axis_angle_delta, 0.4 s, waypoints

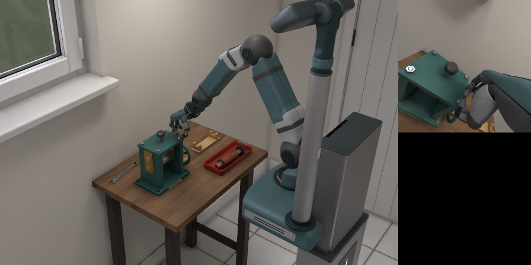R 610 -55 194, 0 0 -100, 99 -13 0, 2, tips 18 34 106, 19 57 108, 6 44 63. Base. Camera -555 1240 1266, 54 -66 -52, -77 -64 0

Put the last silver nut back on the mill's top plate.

position: 0.1 0.1 -0.8; gripper: 0.0; thumb: 0.0 0.3 -0.2; index: 0.0 -0.4 -0.3; middle: 0.0 0.0 0.0
base: 0.0 0.0 0.0
